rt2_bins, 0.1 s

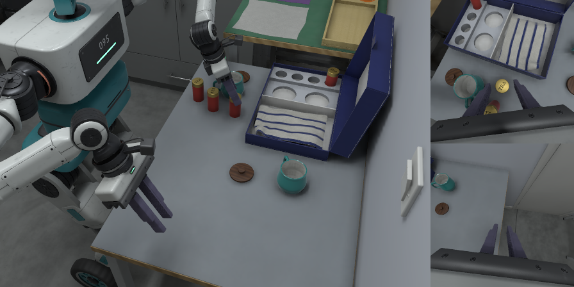R 451 -360 219, 42 1 -91, 0 -100 -1, 26. L 435 236 89, 32 18 -93, 48 -88 -1, 65. Base. Camera 717 -773 945, -23 65 -72, 95 32 -1

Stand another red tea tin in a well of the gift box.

0 128 128 128 128 128 128 204 129 128 121 128 128 128 126 128 128 128
